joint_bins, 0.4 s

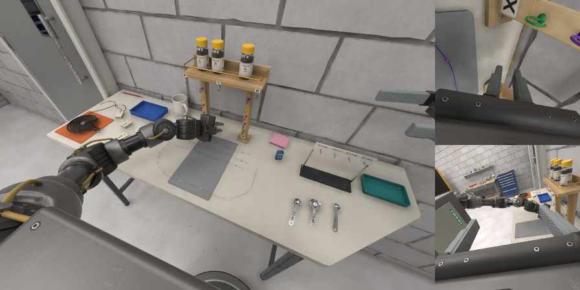R joints 58 44 -13 111 -66 40 -95, 463 -175 406, -8 99 -7, 99 7 -9, 110. L joints 44 42 -50 94 -25 -29 -13, 701 236 55, 80 -37 -47, 50 -3 87, 20. Torso joints 730. Camera 125 29 576, 64 25 -72, 36 -93 0

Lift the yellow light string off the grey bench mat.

128 128 128 128 128 128 128 255 128 128 128 129 128 127 128 6 128
